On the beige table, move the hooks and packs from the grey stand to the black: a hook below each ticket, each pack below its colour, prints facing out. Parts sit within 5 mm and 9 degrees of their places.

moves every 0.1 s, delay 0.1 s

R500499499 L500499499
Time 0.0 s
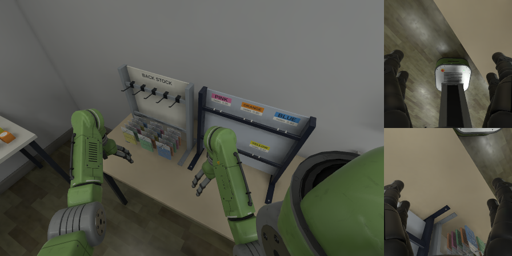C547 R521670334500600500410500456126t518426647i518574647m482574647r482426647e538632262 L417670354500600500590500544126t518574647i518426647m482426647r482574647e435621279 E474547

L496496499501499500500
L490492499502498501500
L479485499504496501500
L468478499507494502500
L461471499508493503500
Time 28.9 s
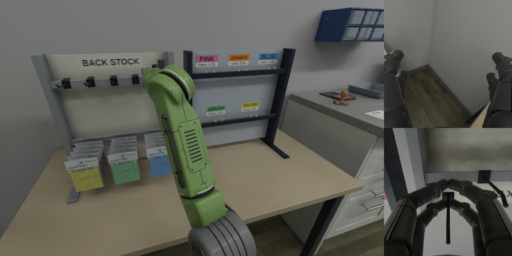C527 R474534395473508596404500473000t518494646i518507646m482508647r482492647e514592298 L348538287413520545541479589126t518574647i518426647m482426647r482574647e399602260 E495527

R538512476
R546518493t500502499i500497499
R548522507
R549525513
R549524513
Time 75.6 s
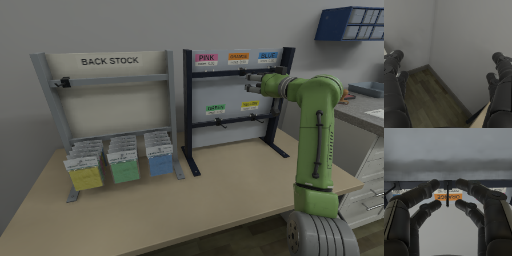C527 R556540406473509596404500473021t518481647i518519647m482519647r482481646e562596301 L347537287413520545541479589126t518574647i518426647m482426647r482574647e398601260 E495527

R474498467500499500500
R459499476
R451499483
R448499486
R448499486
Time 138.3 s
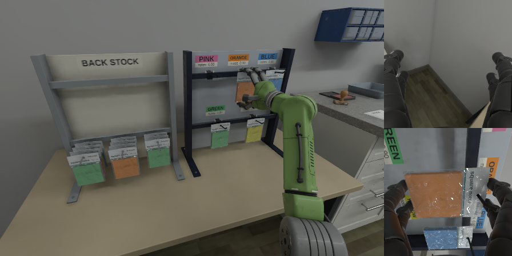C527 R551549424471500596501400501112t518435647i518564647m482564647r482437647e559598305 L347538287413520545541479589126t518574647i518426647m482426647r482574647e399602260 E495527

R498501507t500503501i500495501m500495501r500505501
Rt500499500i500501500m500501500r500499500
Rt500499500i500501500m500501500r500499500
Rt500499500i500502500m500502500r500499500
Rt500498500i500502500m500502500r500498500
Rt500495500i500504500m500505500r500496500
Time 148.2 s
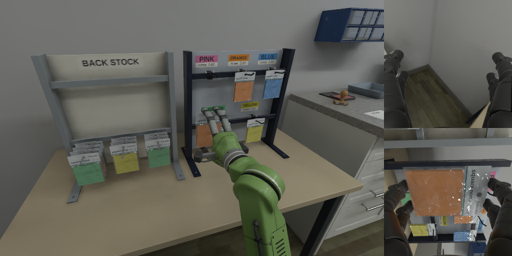C527 R519568377471500596500400500112t518437647i518565647m482564647r482437647e544627268 L347538287413520545541479589126t518574647i518426647m482426647r482574647e399602260 E495527

R548480520e516487526
R548480520e518487530
R547480520e520485529
R547479519e522481524
R547479519
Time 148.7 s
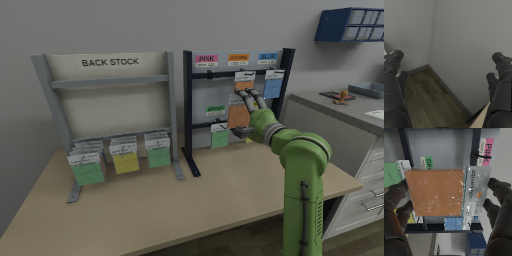C527 R542558387471500596500400500112t518437647i518565647m482564647r482437647e552620280 L347538287413520545541479589126t518574647i518426647m482426647r482574647e399602260 E495527

R547480519
R545482519
R540483517
R530486512
R520491507
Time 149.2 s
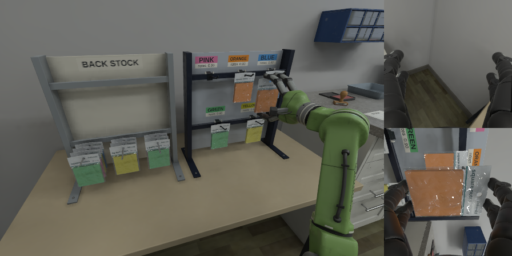C527 R566548398471500596500400500112t518437647i518565647m482564647r482437647e567607291 L347539287413520545541479589126t518574647i518426647m482426647r482574647e399603260 E495527

R510496503
hold
R500499499
hold
hold
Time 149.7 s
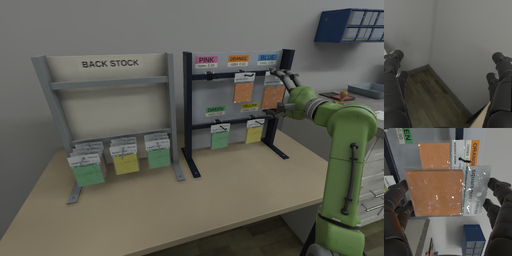C527 R569547399472500596500400500112t518437647i518565647m482564647r482437647e568606292 L347539287413520545541479589126t518574647i518426647m482426647r482574647e399603260 E495527

hold
R499500499
hold
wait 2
R494499503
R487499508
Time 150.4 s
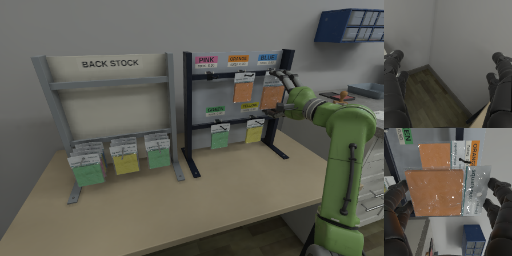C527 R568547399472500596500400500112t518437647i518565647m482564647r482437647e567606293 L347539287413520545541479589126t518574647i518426647m482426647r482574647e399603260 E495527

R479499513
R475499517500499499500
R479498517
R487499516
R492499515
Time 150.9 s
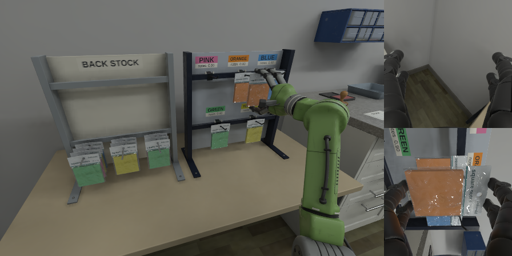C527 R557547408471500596499400500112t518437647i518565647m482564647r482437647e563603298 L347539287413520545541479589126t518574647i518426647m482426647r482574647e399603260 E495527

R495499515i500481503m500482503
R496500513
R497503510
R498505508
R498505508
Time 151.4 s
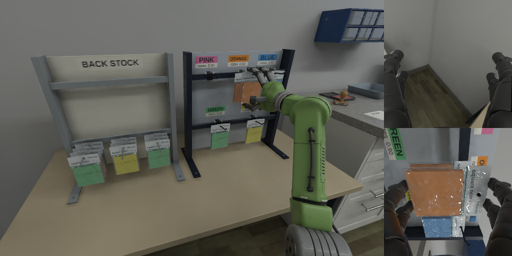C527 R555548415471500596499400500112t518437647i518565647m482565647r482437647e561602302 L347539287413520545541479589126t518574647i518426647m482426647r482574647e399603260 E495527

R497503512
R496502515
R496501512
R498501507
R499501504
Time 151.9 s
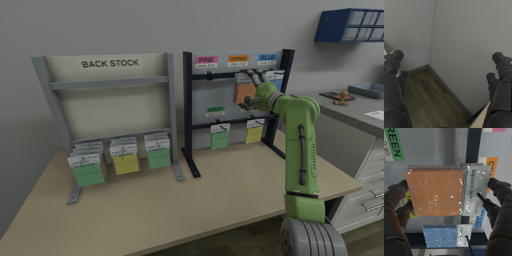C527 R552550422471500596499400500112t518437647i518565647m482565647r482437647e560600305 L347539287413520545541479589126t518574647i518426647m482426647r482574647e399603259 E495527

R499501503t500509502i500486503m500486503r500516503
Rt500503500i500495501m500495501r500506501
Rt500499500i500501500m500501500r500499500
Rt500499500i500501500m500501500r500499500
Rt500498500i500501500m500502500r500498500
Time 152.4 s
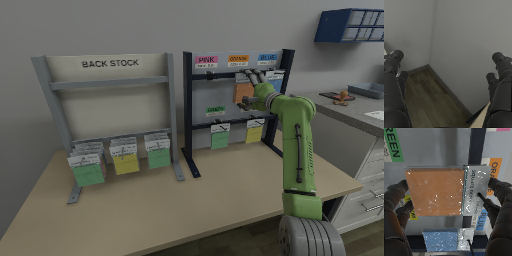C527 R552551424471500596499400500115t518436647i518566647m482566647r482436647e560600305 L347539287413520545541479589126t518574647i518426647m482426647r482574647e399603259 E495527

Rt500498500i500502500m500502500r500498500
Rt500495500i500504500m500504500r500494500
Rt500495500
hold
hold
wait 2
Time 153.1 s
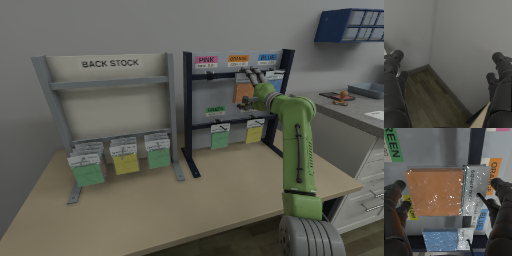C527 R552551424471500596499400500126t518429647i518572647m482571647r482428646e560600305 L347539287413520545541479589126t518574647i518426647m482426647r482574647e399603260 E495527

hold
R503499492
R506499483
R509498472
R511497462
R511499455
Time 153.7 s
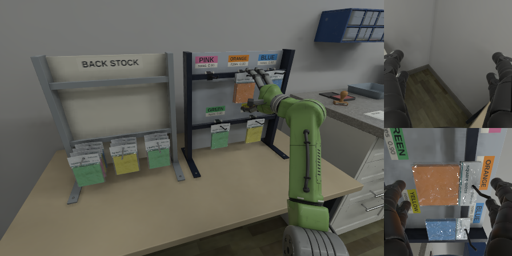C527 R555550412471500596499400500126t518429647i518572647m482571647r482428646e561604299 L347539287413520545541479589126t518574647i518426647m482426647r482574647e399603259 E495527

R507501453
R489507459
R470513467
R458517473
R454517475
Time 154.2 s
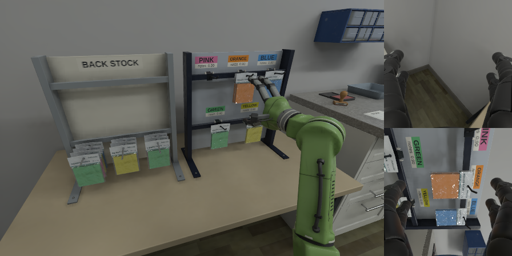C527 R549554393471500596499400500126t518429647i518572647m482571647r482428646e558613288 L347539287413520545541479589126t518574647i518426647m482426647r482574647e399603260 E495527

R454517476
R455517476500500501500
R455517476
R455517476
R455517476
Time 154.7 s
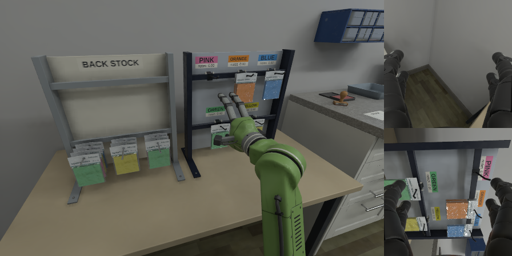C527 R521565379472499596500400499126t518429647i518572647m482571647r482428646e544626272 L347539287413520545541479589126t518574647i518426647m482426647r482574647e399603260 E495527

R456518476
R456517476
R455517477499500500500
R455517478
R455517479
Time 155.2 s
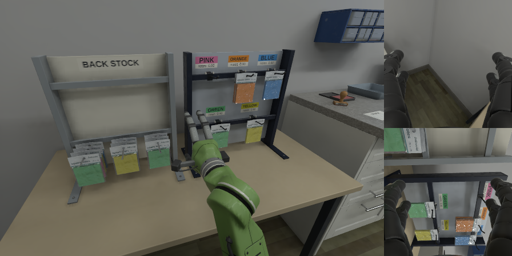C527 R496574367472500596500400500126t518429647i518572647m482571647r482428646e537632262 L347539287413520545541479589126t518574647i518426647m482426647r482574647e399603260 E495527

R454517480
R454517482
R453518483
R453517484
R453517484
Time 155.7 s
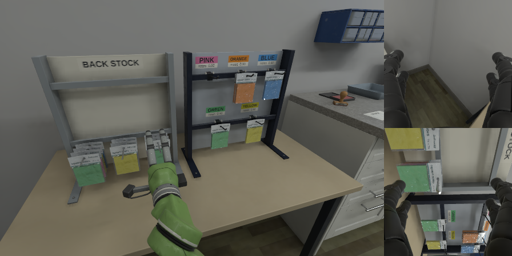C527 R470584357472500596500400500126t518429647i518572647m482571647r482428646e530635259 L348539287413520545541479589126t518574647i518426647m482426647r482574647e399603260 E495527

R453517484
R453517485
R452517485
R452517484
R453517484
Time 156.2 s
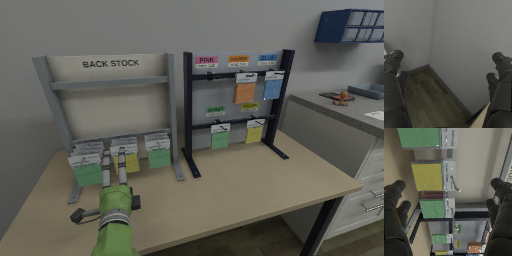C527 R443594349472500596500400500126t518429647i518572647m482571647r482428646e518635258 L348539287413520545541479589126t518574647i518426647m482426647r482574647e400603260 E495527

R456516485
R460514486
R470510489
R482507493
R492503497
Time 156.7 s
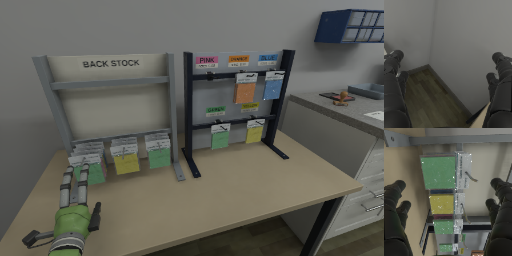C527 R424601344472500596500400500126t518429647i518572647m482571647r482428646e507633258 L348539287413520545541479589126t518574647i518426647m482426647r482574647e400603260 E495527

hold
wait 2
R501499499
hold
R502499499
hold
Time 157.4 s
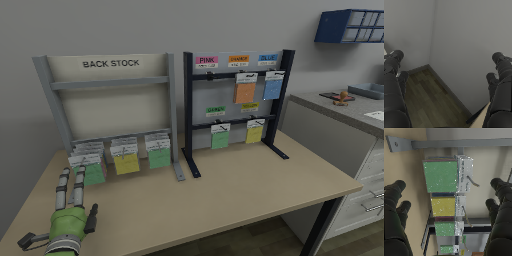C527 R423601343472500596500400500126t518429647i518572647m482571647r482428646e507633258 L348539287413520545541479589126t518574647i518426647m482426647r482574647e400603260 E495527

hold
hold
R499499505
R497499513
R494499524
R492499532
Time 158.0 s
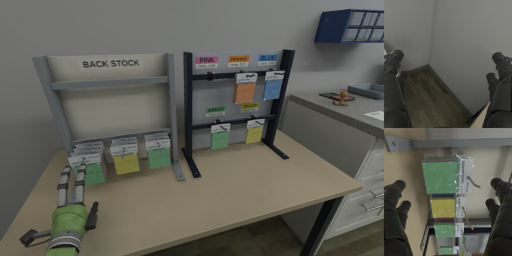C527 R422601348472500596500400500126t518429647i518572647m482571647r482428646e504631261 L348539287413520545541479589126t518574647i518426647m482426647r482574647e400603260 E495527

R491499533
R492499529
R494499522
R496499515
R499499507
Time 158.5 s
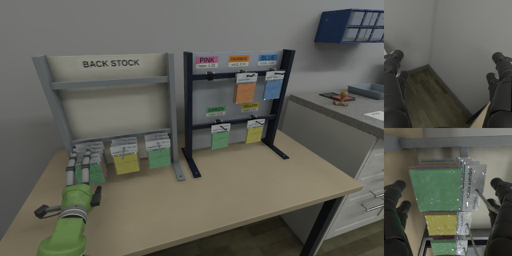C527 R418601363472500596500400500126t518429647i518572647m482571647r482428646e499626269 L348539287413520545541479589126t518574647i518426647m482426647r482574647e400603260 E495527

hold
R501499500
Rt500503500i500497500m500498500r500503500
Rt500505500i500495500m500493500r500505500
Ri500495500m500496500r500505500
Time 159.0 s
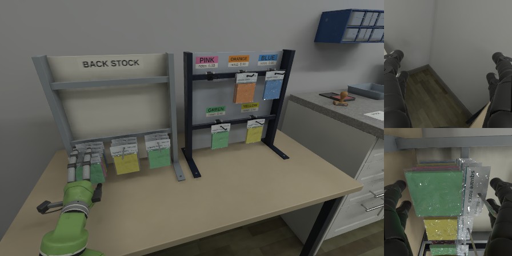C527 R417601365472500596500400500121t518432647i518568647m482568647r482431647e499626269 L348539287413520545541479589126t518574647i518426647m482426647r482574647e400603260 E495527

Rt500503499i500495500m500497499r500505500
Rt500502500i500501500m500502500r500505500
Rt500502500i500501500m500502500r500501500
Rt500503500r500499500
Rt500501500i500493501m500494501r500506501
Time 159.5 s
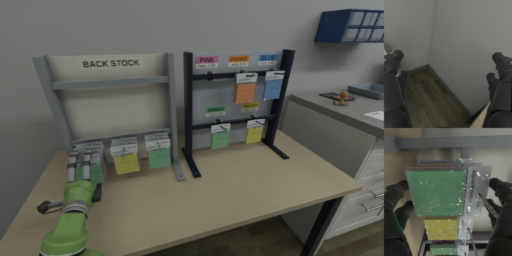C527 R417601365472500596500400500116t518436647i518568646m482568647r482434646e499626269 L348539287413520545541479589126t518574647i518426647m482426647r482574647e400603260 E495527

Rt500506502i500485503m500486503r500515503
Rt500512503i500478504m500479503r500522503
Rt500514503m500480503r500522503
Rt500513502i500480503
hold
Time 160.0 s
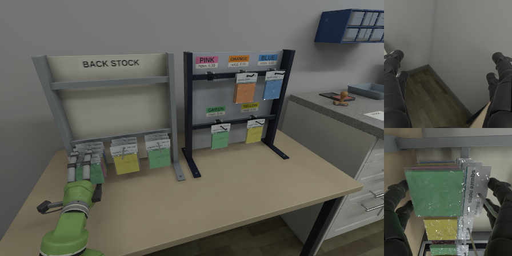C527 R417601365472500596500400500112t518437648i518565647m482564647r482437647e499626269 L348539287413520545541479589126t518574647i518426647m482426647r482574647e400603260 E495527

hold
R501497497i500479503
R503496492
R506496483
R508496475
R509494472
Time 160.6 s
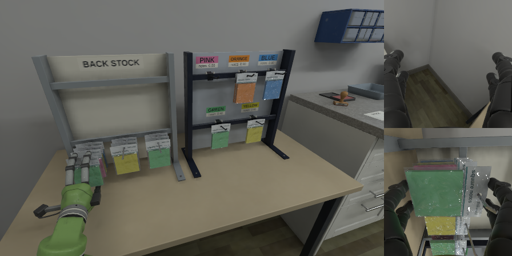C527 R419600358471500596500400500112t518437648i518565647m482564647r482437647e501628266 L348539287413520545541479589126t518574647i518426647m482426647r482574647e400603260 E495527

R510492473
R514490471
R521492472
R534495487
R546498505
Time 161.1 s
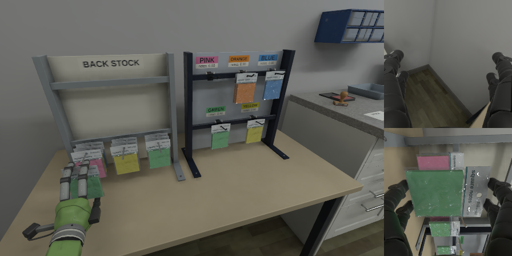C527 R430597345471500596500400500112t518437648i518565647m482564647r482437647e510634259 L348539287413520545541479589126t518574647i518426647m482426647r482574647e400603260 E495527

R552500514
R553500516
R553500516
R553500516
R553499516
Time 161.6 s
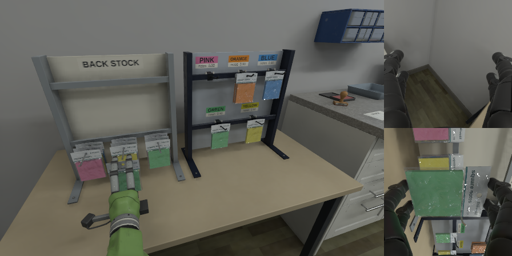C527 R458597354471501596500400501112t518437648i518565647m482564647r482437647e528639256 L348539287413520545541479589126t518574647i518426647m482426647r482574647e400603260 E495527

R553500516
R552500515
R552500516
R551500520
R549500525
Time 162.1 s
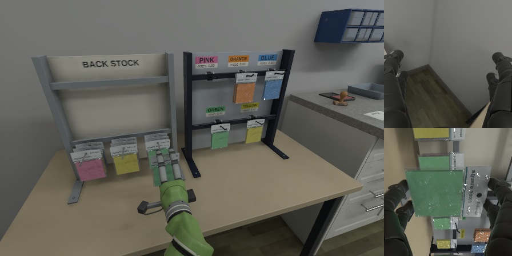C527 R483598362471501596500400501112t518437648i518565647m482564647r482437647e539641252 L348539287413520545541479589126t518574647i518426647m482426647r482574647e399603260 E495527

R545500530
R542500533
R543500533
R545500529
R548500523
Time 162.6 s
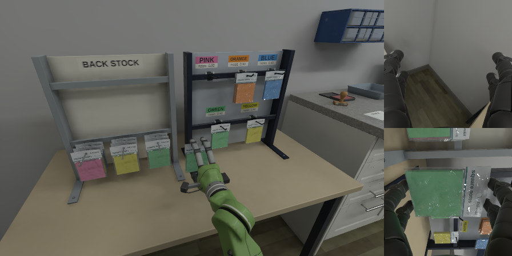C527 R507598379471500596500400500112t518437648i518565647m482564647r482437647e543639256 L348539287413520545541479589126t518574647i518426647m482426647r482574647e399603260 E495527

R551500519
R553500516
R552500515
R549501514
R545500513
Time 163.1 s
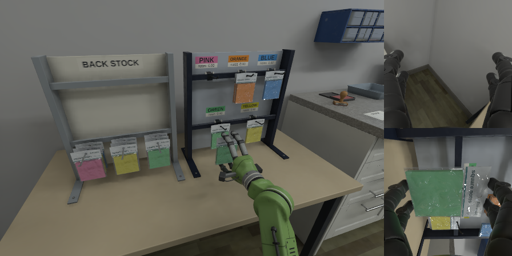C527 R537598390471500596500400500112t518437648i518565647m482564647r482437647e550639265 L347539287413520545541479589126t518574647i518426647m482426647r482574647e399603260 E495527

R534499509
R522500505i500480503m500480503r500523503
R511500502
hold
hold
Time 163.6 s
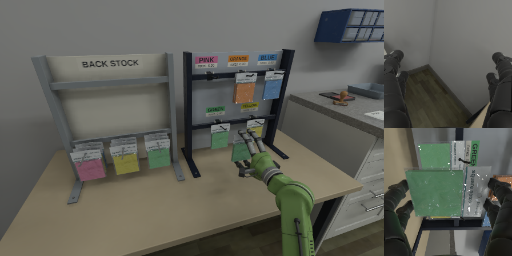C527 R548598393472500596500400500112t518437648i518565647m482564647r482437647e553638268 L347539287413520545541479589126t518574647i518426647m482426647r482574647e399603260 E495527

R500499499
R499499500
R494499503
R488499508500499500500
R480499513
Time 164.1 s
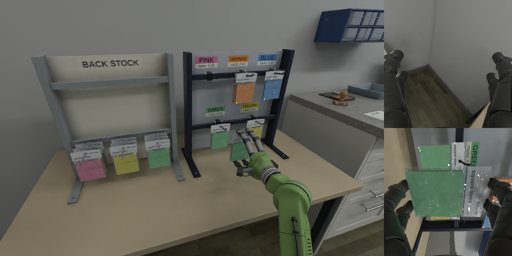C527 R546598394471500596500400500112t518437648i518565647m482564647r482437647e553638269 L347539287413520545541479589126t518574647i518426647m482426647r482574647e399603260 E495527

R475499517500498499500
R479500517
R487500516
R493499515
R495499515
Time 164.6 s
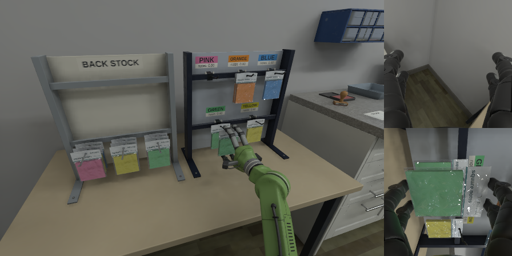C527 R536598404469501595499400500112t518437648i518565647m482564647r482437647e551635276 L347539287413520545541479589126t518574647i518426647m482426647r482574647e399603260 E495527

R496501513
R497502511
R498504509
R498506508
R497504512
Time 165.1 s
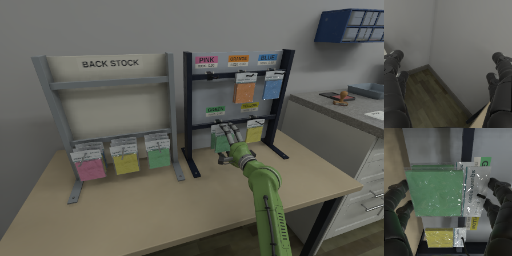C527 R534600411469501595499400500112t518437648i518565647m482564647r482437647e550633282 L347539287413520545541479589126t518574647i518426647m482426647r482574647e399603260 E495527

R496503515
R497500512
R499501507
R499500504
R499500503t500509501i500485502m500485502r500517502
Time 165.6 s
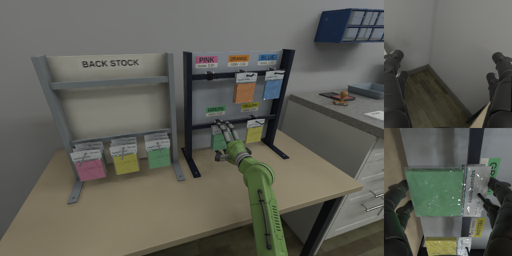C527 R532602417469501595499400500112t518437648i518565647m482564647r482437647e549632287 L347539287413520545541479589126t518574647i518426647m482426647r482574647e399603260 E495527

R500501502t500503500i500495501m500495501r500506501
Rt500499500i500501500m500501500r500499500
Ri500501500m500501500r500499500
Rt500498501i500501501m500501501r500498501
Rt500498501i500502501m500502501
Rt500495500i500504500m500504500r500496500
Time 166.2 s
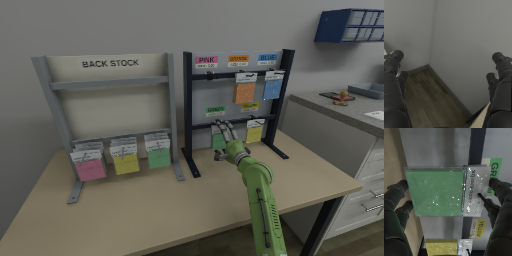C527 R532602418469501595499400500119t518433648i518568647m482568648r482433647e549631287 L347539287413520545541479589126t518574647i518426647m482426647r482574647e399603260 E495527

Rr500496499
Rt500497499
Rr500498500
Rt500499499
Rm500501499r500499500
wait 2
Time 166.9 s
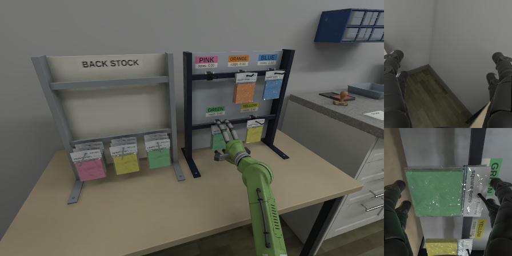C527 R532602418469501595499400501126t518429647i518571647m482571647r482429647e549631287 L347539287413520545541479589126t518574647i518426647m482426647r482574647e399603260 E495527

R503499492
R505498484
R509497473
R511497464
R512498458
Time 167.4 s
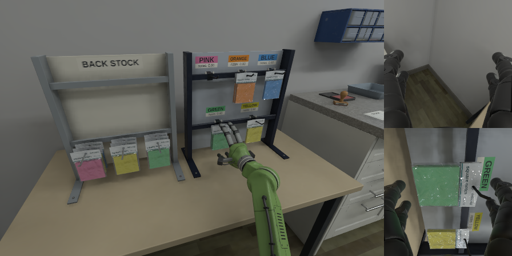C527 R534601409470501595499400501126t518429646i518571647m482571646r482428647e550634282 L347539287413520545541479589126t518574647i518426647m482426647r482574647e399603260 E495527

R508498456
R490499460
R469500468
R457500475501501501500
R452500479
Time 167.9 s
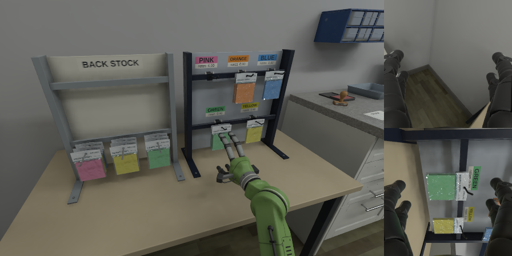C527 R528601389470501595499400501126t518429646i518571647m482571646r482428647e548639264 L347539287413520545541479589126t518574647i518426647m482426647r482574647e399603260 E495527

R452499478501501501500
R454500476
R457500471
R460499468500500500500
R461500466
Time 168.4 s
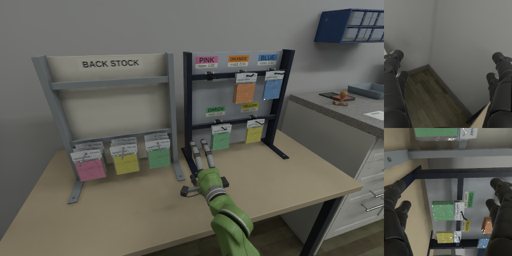C527 R501601374472500596500400500126t518429646i518571647m482571646r482428647e544640252 L347539287413520545541479589126t518574647i518426647m482426647r482574647e399603260 E495527

R462500467
R462500471
R464499478
R472500485
R482500491
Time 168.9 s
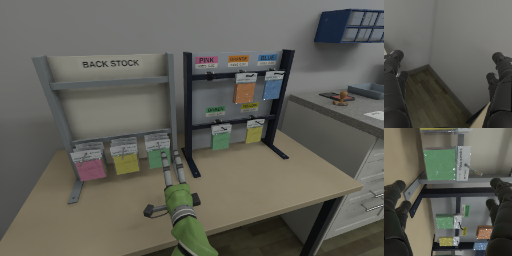C527 R482601361472500596500400500126t518429646i518571647m482571646r482428647e542642250 L347539287413520545541479589126t518574647i518426647m482426647r482574647e399603260 E495527

R491499496
hold
hold
hold
R500500504
R498500511
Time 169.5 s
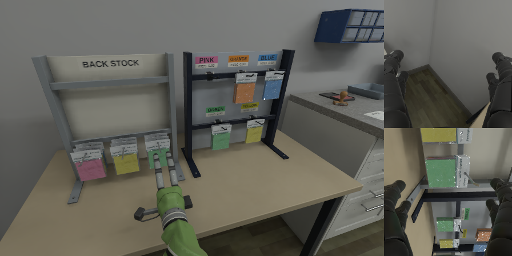C527 R478602360472500596500400500126t518429646i518571647m482571646r482428647e540642251 L348539287413520545541479589126t518574647i518426647m482426647r482574647e399603260 E495527

R495500521
R492500529
R490500535
R490499538
R491499534
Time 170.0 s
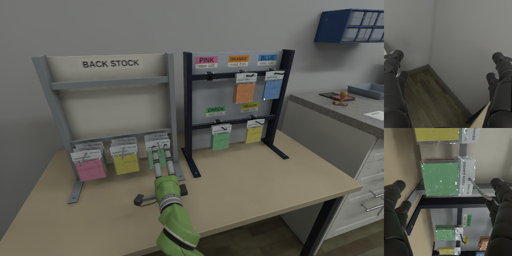C527 R474602375472500596500400500126t518429646i518571647m482571646r482428647e532639263 L348539287413520545541479589126t518574647i518426647m482426647r482574647e399603260 E495527

R492499527
R494499519
R497499513
R499499506
hold
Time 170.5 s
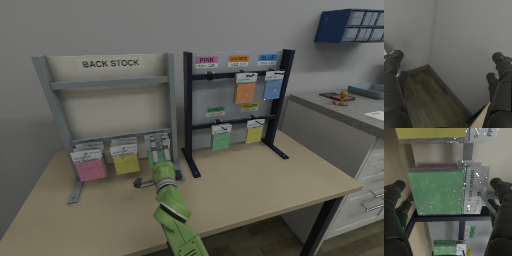C527 R470602387472500596500400500126t518429646i518571647m482571646r482428647e528636270 L348539287413520545541479589126t518574647i518426647m482426647r482574647e399603260 E495527

hold
R501499499t500503500i500498500m500497500r500503500
R501499500t500506500i500496500m500494500r500505500
Ri500496500r500505500
Rt500503500i500496500m500495500r500505500
Rt500502500i500501500m500496500r500505500
